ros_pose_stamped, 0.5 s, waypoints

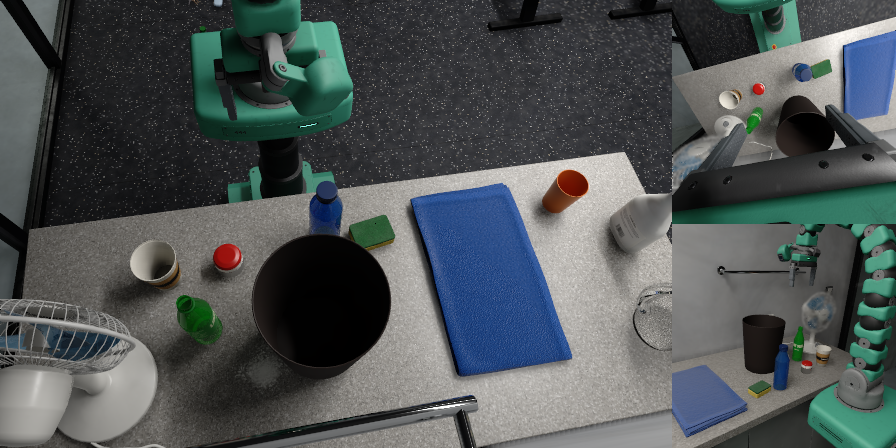R 409 -9 501, 0 0 -100, 0 100 0, 110. Camera 849 -24 1039, -41 11 -90, 17 98 4
pose: {position: {x: 0.4088, y: -0.0090, z: 0.5011}, orientation: {x: 0.000, y: -1.000, z: 0.000, w: 0.000}}
gripper: {position: 0.1100}

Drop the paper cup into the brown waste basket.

pose: {position: {x: 0.4093, y: -0.0317, z: 0.4995}, orientation: {x: -0.029, y: -0.999, z: -0.001, w: -0.025}}
